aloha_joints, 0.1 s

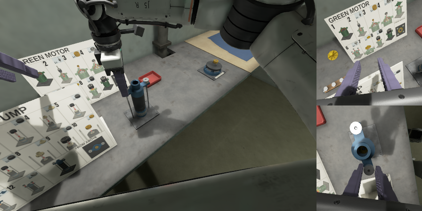R joints 106 -3 -97 66 -72 89 153, 478 66 214, 0 0 -100, -100 -9 0, 30. L joints 97 70 -63 127 -100 100 62, 455 314 333, 57 9 -82, 15 -99 0, 43. Torso joints 386. Base. Camera 144 -12 527, 60 -10 -79, -16 -99 0
[1.697, 1.216, -1.107, 2.223, -1.741, 1.748, 1.074, 0.34, 1.846, -0.052, -1.699, 1.154, -1.261, 1.556, 2.670, 0.23, 0.386, 0.000, 0.000, 0.000]

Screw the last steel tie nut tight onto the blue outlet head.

[1.697, 1.217, -1.106, 2.223, -1.740, 1.748, 1.074, 0.34, 1.824, -0.051, -1.665, 1.151, -1.296, 1.578, 2.203, 0.23, 0.386, 0.000, 0.000, 0.000]
